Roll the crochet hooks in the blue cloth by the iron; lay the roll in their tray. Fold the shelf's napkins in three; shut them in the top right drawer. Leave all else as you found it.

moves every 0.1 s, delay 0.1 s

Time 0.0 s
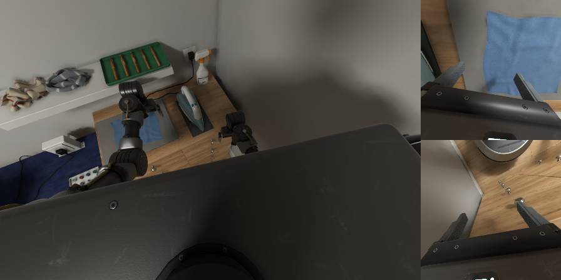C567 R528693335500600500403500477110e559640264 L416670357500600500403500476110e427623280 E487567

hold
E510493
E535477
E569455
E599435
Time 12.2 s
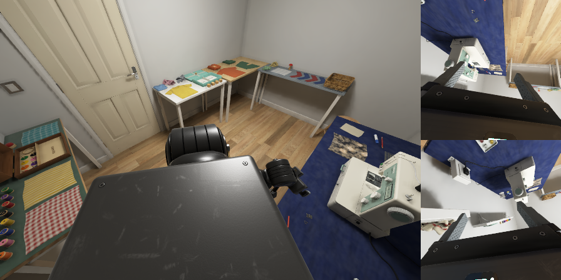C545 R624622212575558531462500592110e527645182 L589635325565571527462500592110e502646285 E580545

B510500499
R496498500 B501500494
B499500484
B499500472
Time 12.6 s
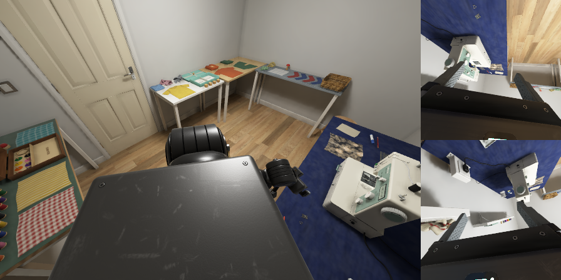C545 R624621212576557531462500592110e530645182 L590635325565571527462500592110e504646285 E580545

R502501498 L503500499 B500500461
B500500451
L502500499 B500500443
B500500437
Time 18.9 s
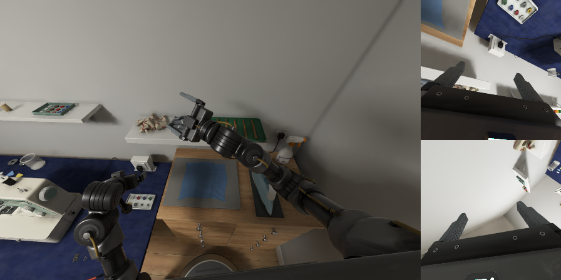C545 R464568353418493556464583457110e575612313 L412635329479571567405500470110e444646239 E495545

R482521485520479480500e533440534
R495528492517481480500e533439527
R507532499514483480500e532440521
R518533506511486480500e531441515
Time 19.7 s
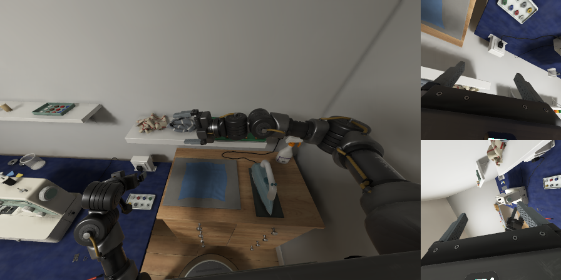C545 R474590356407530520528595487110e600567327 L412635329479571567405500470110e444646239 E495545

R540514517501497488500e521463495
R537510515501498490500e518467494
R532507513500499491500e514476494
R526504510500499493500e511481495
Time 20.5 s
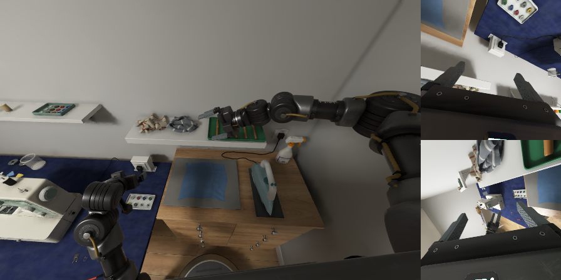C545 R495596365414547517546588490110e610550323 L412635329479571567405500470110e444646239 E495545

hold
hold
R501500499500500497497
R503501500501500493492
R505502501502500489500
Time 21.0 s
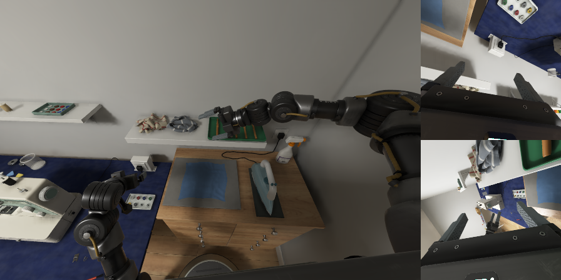C545 R495596365414549517548587490110e609550323 L412635329479571567405500470110e444646239 E495545

R506503502503500486494
R507503504503499485500
R507503506503499484495
R508504508503500484500
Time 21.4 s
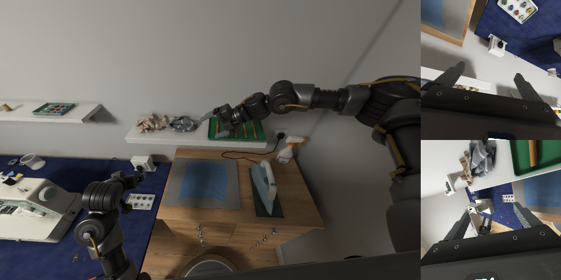C545 R498597366426565519565576494091e604539326 L412635329479571567405500470110e444646239 E495545

R508504509504500484494
R508503509504499484500
R508503510503499484495
R509503511503500484500e473476503
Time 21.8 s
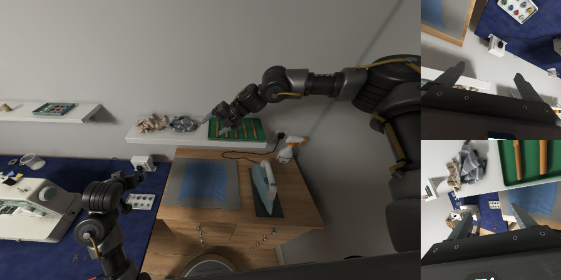C545 R501599369440577522579562497085e597532327 L412635329479571567405500470110e444646239 E495545

R509503512503500484493
R508502513503502485500
R508503513501504486493
R509503516500506486500
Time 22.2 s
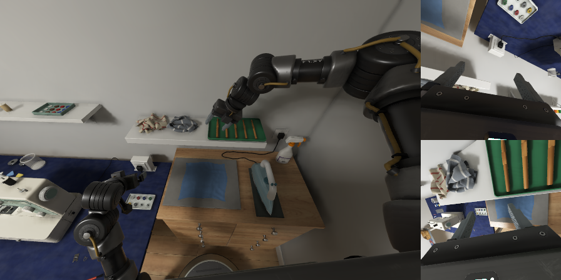C545 R505600374459588525590543499073e586523328 L412635329479571567405500470110e444646239 E495545

R509502520499508487493
R509503522499509487500
R508503522499509488496
R507502519500508490500
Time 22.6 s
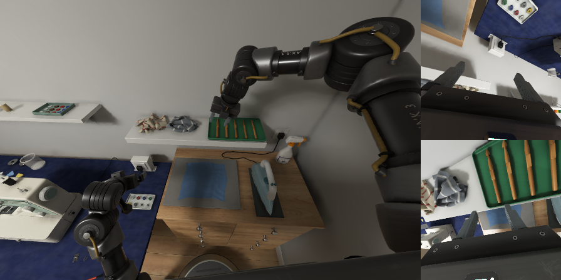C545 R509601383482594527597523487055e568519329 L412635329479571567405500470110e444646239 E495545

R505501514500506493500
R503500508500503496500
hold
hold
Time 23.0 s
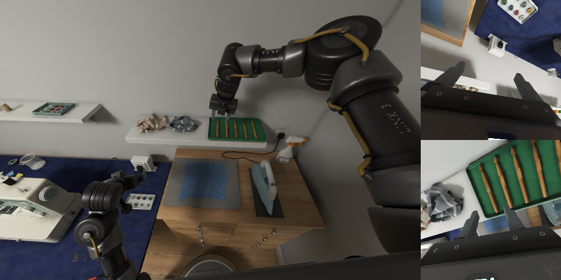C545 R511602388492596528597514480055e562519330 L413635329479571567405500470110e445646239 E495545

hold
R500500500
R498507505500498498493
R495519515499494494500
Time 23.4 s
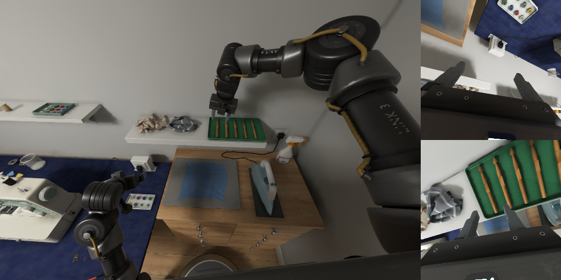C545 R511602389492596528597514480055e560520330 L412635329479571567405500470110e444646239 E495545

R493529523499492491487
R492532527499491490500
R493524520499493493500
R496511509500496496500
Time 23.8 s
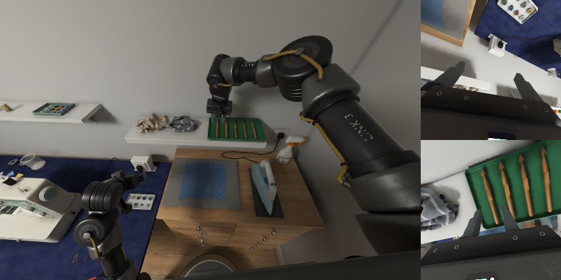C545 R508613398500597525600502491042e542531331 L413635329479571567405500470110e444646239 E495545

hold
hold
hold
R502506498500500501495
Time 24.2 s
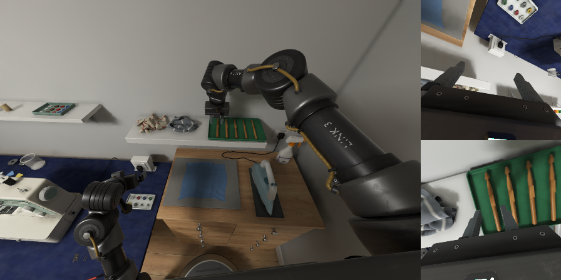C545 R508615399502597526600500494042e540532331 L412635329479571567405500470110e444646240 E495545

R503513496500500500491
R505518495
R504517497
R502517498
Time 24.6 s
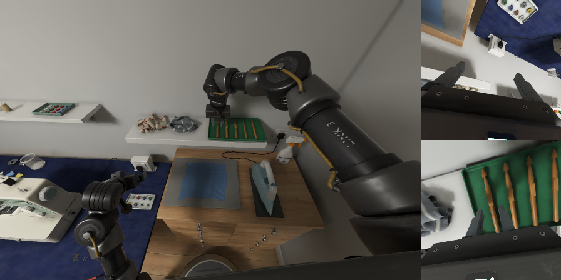C545 R509619397502597526600500494033e544534331 L413635329479571567405500470110e445646239 E495545

R501516499
R500510500
R499504500
hold
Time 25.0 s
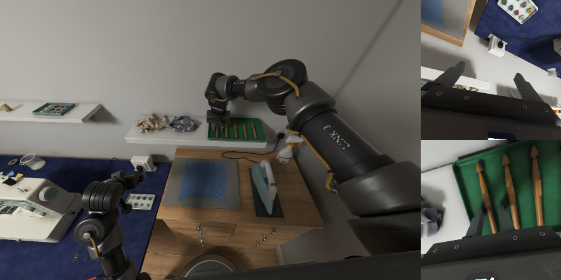C545 R509625397502597526600500494033e544538332 L413635329479571567405500470110e444646239 E495545

hold
R501499500
hold
hold
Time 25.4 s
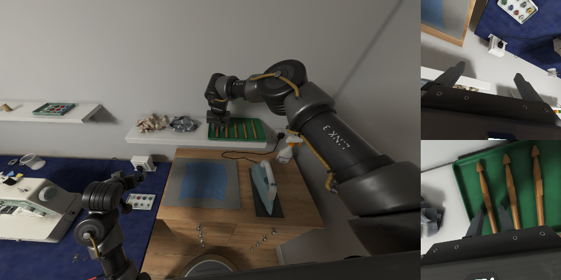C545 R509625397502597526600500494033e544538332 L412635329479571567405500470110e444646239 E495545

hold
hold
R501499500500500500496
hold
R500500500500500500496
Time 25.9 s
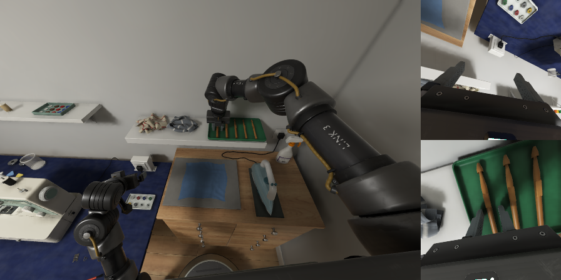C545 R509625397502597526600500494030e544538332 L412635329479571567405500470110e444646239 E495545

R500500500
R500500500500500500496
hold
R500500500500500500496
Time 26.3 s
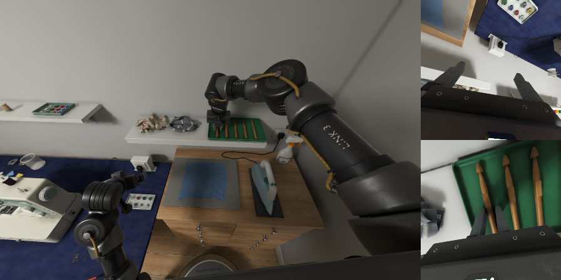C545 R510625397502597526600500494022e544538332 L412635329479571567405500470110e444646239 E495545

hold
R500500500500500500496
hold
R500500500500500500497
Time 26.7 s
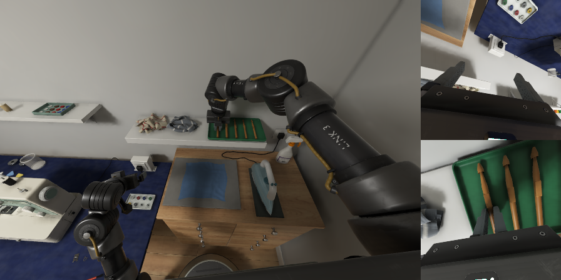C545 R510625397502597526600500494014e544538332 L412635329479571567405500470110e444646239 E495545

hold
R500500499500500500497
hold
hold
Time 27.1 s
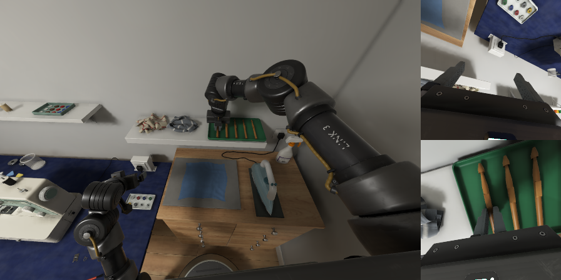C545 R510625397502597526600500494012e544538332 L412635329479571567405500470110e444646239 E495545

hold
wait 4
R500489498
R499478495
R499475491500497500500
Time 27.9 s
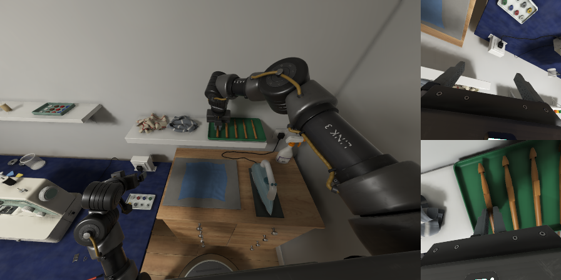C545 R509622397502597526600500494012e544537332 L412635329479571567405500470110e444646239 E495545

R498482487500493500500
R496489482500489500500
R494493477500486500500
R493496474500484500500
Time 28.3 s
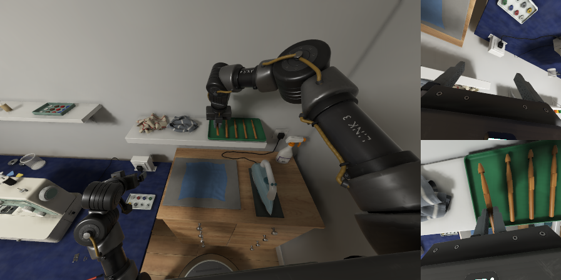C545 R508615389498596526600500508012e552527331 L412635329479571567405500470110e444646239 E495545

R492497473499484501500
R492499472499484500500
R492500474500484500500
R493501475500484500500
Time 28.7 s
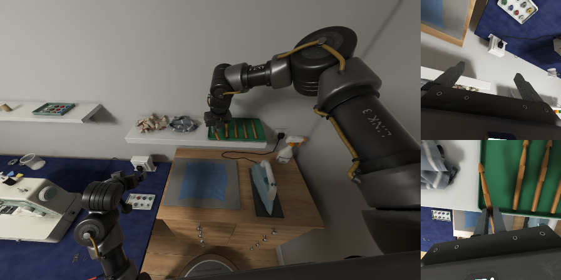C545 R504615378492597525595500531012e558523331 L412635329479571567405500470110e444646239 E495545

R494502477499484500500
R494504478499484500500
R494506478500484500500
R494508477500484500500
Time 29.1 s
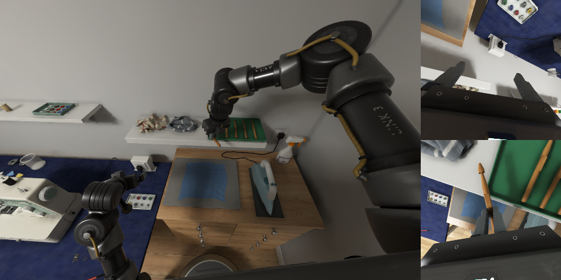C545 R502616368487597522585499552012e561521330 L412635329479571567405500470110e444646239 E495545

R494509478500484501500
R494511479499484500500
R494513480499484500500
R494514482500484500500
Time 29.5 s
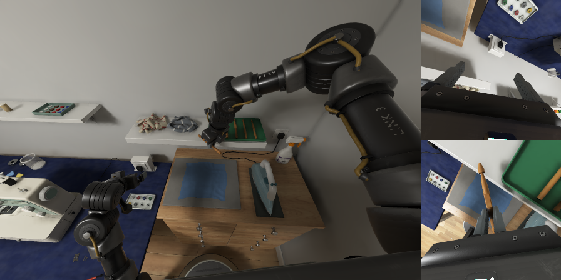C545 R499621360482597518571500571012e563523331 L412635329479571567405500470110e444646239 E495545

R494514483500484501500
R495515485500484500500
R495518487500484500500
R494524489500485500500
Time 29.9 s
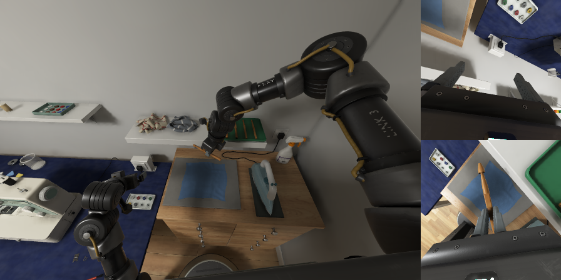C545 R497628353478597514552500585012e563527332 L412635329479571567405500470110e444646239 E495545

R493531490499485500500
R493538491500485500500
R493544492500484500500
R494547493500484500500e494542506
